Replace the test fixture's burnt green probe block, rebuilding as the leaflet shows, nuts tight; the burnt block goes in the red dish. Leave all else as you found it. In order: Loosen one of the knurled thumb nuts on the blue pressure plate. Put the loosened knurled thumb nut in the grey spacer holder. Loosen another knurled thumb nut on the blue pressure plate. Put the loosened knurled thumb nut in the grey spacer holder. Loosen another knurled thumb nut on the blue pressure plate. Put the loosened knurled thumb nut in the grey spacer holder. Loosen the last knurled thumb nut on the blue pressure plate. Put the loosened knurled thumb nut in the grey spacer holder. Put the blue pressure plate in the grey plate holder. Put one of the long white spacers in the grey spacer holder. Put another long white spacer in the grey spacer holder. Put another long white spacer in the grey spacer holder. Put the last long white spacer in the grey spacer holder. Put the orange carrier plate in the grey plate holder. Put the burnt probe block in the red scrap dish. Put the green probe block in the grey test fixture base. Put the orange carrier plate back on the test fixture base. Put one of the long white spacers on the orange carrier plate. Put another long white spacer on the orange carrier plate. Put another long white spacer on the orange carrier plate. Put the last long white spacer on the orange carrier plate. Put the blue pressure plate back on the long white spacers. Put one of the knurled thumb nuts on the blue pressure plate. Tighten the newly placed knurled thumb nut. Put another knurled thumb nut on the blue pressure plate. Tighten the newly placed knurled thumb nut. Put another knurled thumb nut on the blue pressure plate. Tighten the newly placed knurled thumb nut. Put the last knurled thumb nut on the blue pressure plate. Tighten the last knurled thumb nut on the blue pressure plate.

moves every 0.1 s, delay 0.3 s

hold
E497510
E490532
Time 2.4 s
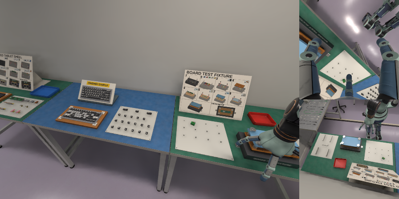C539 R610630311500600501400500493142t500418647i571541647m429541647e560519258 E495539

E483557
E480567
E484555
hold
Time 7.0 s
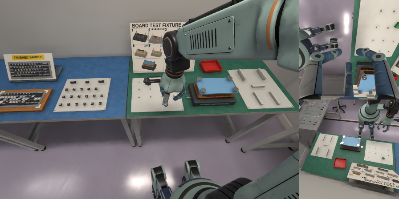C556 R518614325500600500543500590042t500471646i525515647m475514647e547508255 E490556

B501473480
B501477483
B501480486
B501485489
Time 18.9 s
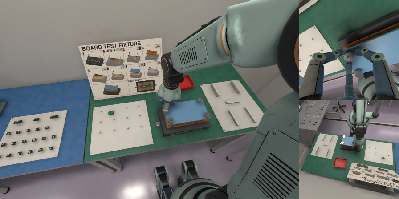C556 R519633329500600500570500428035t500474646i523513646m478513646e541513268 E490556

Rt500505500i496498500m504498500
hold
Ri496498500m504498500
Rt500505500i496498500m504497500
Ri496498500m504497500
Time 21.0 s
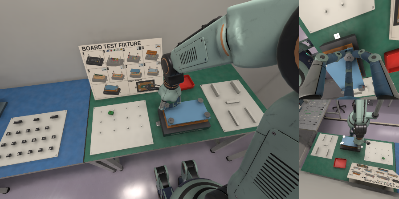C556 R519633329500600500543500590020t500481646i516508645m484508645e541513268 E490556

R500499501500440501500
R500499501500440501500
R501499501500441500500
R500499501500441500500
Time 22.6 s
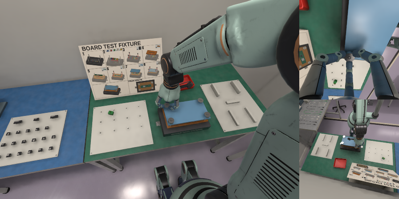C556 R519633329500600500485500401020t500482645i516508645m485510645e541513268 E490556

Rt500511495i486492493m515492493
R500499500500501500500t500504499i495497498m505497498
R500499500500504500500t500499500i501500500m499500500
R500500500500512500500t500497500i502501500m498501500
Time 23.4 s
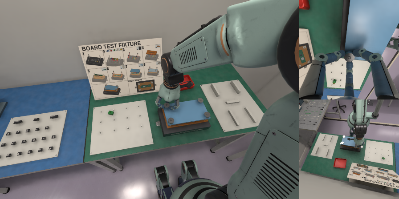C556 R519633329500600500468500405027t500479646i519509646m482511646e541513268 E490556

R500500500500557499500t500499501i501501501m498501501
R500500500500557499500t500498501i502502501m498501501
R500500500500557500500t500497501m497501501
R500500500500557500500
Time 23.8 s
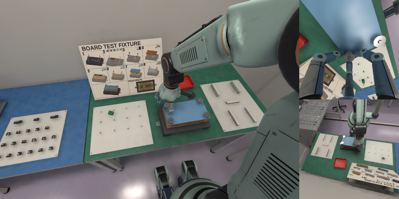C556 R519633329500600500415500448029t500477646i520511645m481512645e541512268 E490556

R500500500500557500500
R500500500500556499500
R500500500500557499500
R500500500500557500500
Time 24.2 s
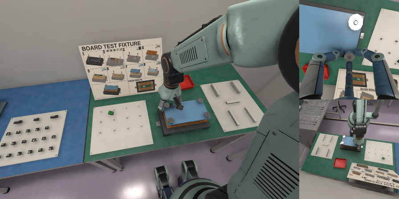C556 R519633329500600500409500541035t500474647i522512646m478513646e541513268 E490556

R500500500500557500500
R500500500500556500500
R500500500500556499500
R500500500500556499500
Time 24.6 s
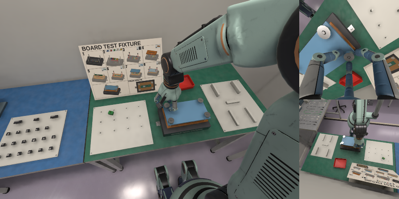C556 R519633329500600500472500596035t500474647i522512646m478513646e541513268 E490556

R500500500501557500500
R500500500501558500500
R500500500500558500500
R500500500500557499500
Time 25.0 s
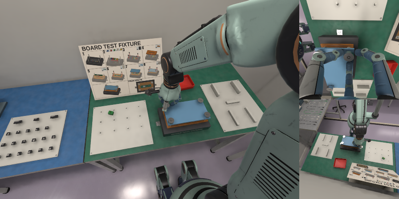C556 R519633329500600500544500590035t500474647i522512646m478513646e541513268 E490556

R500500500500557499500
R500500500500556500500
R500500500500557500500
R500500500500558499500
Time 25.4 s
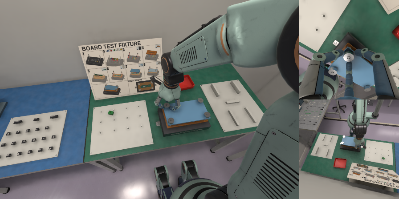C556 R519633329500600500599500514035t500474647i522512646m478513646e541513268 E490556

R500500500500554499500
R500500500501533500500
R500500500501512500500
hold
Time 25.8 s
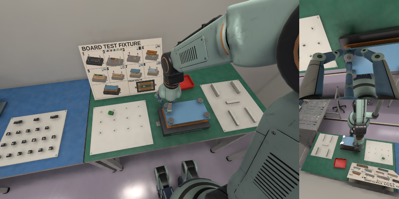C556 R519633329500600499576500435035t500474647i522512646m478513646e541513268 E490556

R500500500
Rt500505500i497499501m504498500
hold
Rt500505500i496498500m504498500
Rt500505500i495497500m504497500
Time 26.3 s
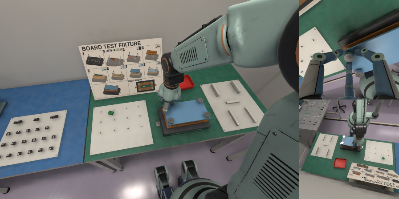C556 R519633329500600500569500427035t500474647i522512646m478513646e541512268 E490556

Ri495497500m504497500
Rt500505498i493496497m507496497
Rt500510495i489493493m513492493
Rt500514492i484491489m518490489
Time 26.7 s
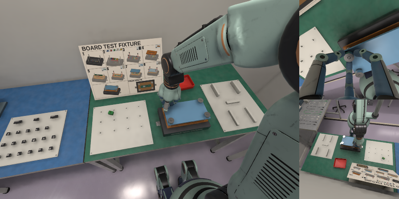C556 R519633329500600500569500428026t500480647i518511647m481511647e541512268 E490556

R500500500500496500500i485491491
R500499500500475500500i485491491
R500499500500452500500
R500499500500442500500t500514493i483490490m519491489
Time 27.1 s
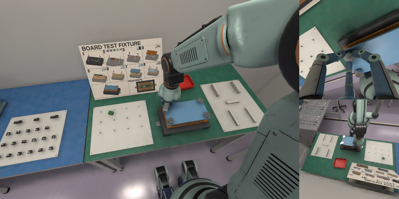C556 R519633329500600500571500429021t500482646i516509645m483509646e541513268 E490556

R501499500499441500500t500516492i481489488m521489487
R501499500499440500500t500518490i479487486m523488485
R501499501500440501500t500519489i478487485m524488484
R501499500500441501500t500519490
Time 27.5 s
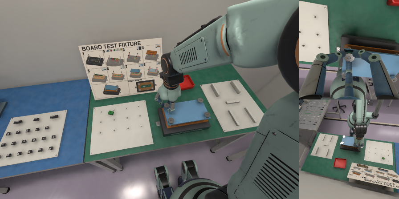C556 R519633329500600500599500489021t500482646i516509645m483509646e541513268 E490556

R501499501500440501500
R500499501500440500500
R500499501500441500500
R501499501500440500500
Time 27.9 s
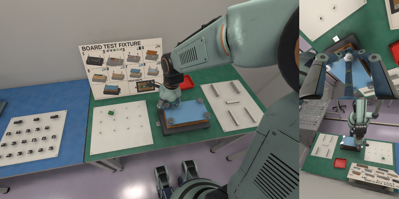C556 R519633329500600500562500579020t500482646i515509645m483508645e541513268 E490556

R501499501500440501500
R500499501500441501500m524490486
R500499501500441500500
R500499501500441500500
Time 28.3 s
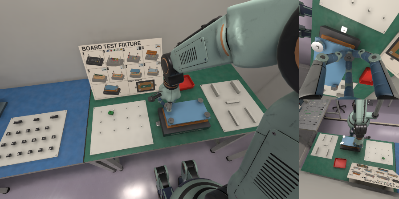C556 R519633329500600500488500599020t500482646i516509645m484508645e541513268 E490556

R500499501500440500500
R500499501500441500500
R500499501500441500500
R500499501500440500500
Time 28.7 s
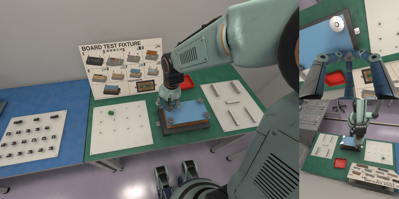C556 R519633329500600500410500543020t500482645i516509645m484509645e541513268 E490556

R500499500500441501500
R500499500500440501500
R500499500500441500500
R500499500500440500500
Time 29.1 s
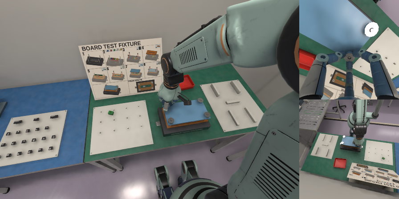C556 R519633329500600500406500466020t500482645i516509645m485510645e541513268 E490556

R500499500500445500500
R500499500500466500500
Ri477486485m524487485
Rt500516492i480488488m521489488
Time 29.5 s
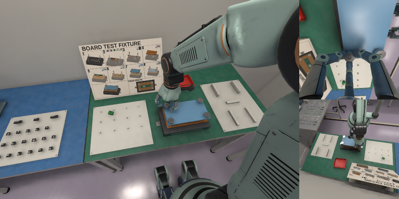C556 R519633329500600500476500403020t500483645i516509645m484510645e541513268 E490556

R501499500500500500500t500512494i484490491m517492491
hold
R500499500
Rt500510495i487492493m514493492
R500499500500501500500t500504499i495497498m505497498
R500499500500504500500t500499500i501500500m499500500
R500499500500512500500t500497500i503502500m497501500
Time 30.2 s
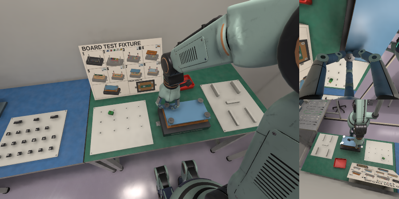C556 R519633329500600500487500401021t500482645i516509645m484510646e541513268 E490556

R500500500500523500500t500496500i503502500m496502500
R500500500500538500500
R500500500500550500500t500498500m498501500
R500500500500555499500t500498500i501501500
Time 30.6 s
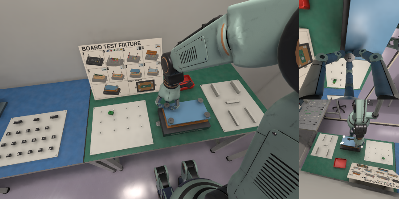C556 R519633329500600500468500405027t500479646i519511646m481511646e541513268 E490556

R500500500500557499500i501501500
R500500500500556500500t500498500i502501500m499501500
R501500499500558500500m499501501
R500500500500557500500m499501501
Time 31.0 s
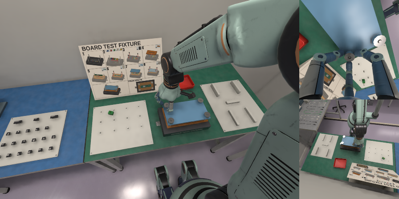C556 R519633329500600500410500456032t500476646i521512646m479512646e541513268 E490556

R500500500500558499500t500499501
R500500500500556499500m499500500
R500500500500557500500i500500501
R500500500500558500500
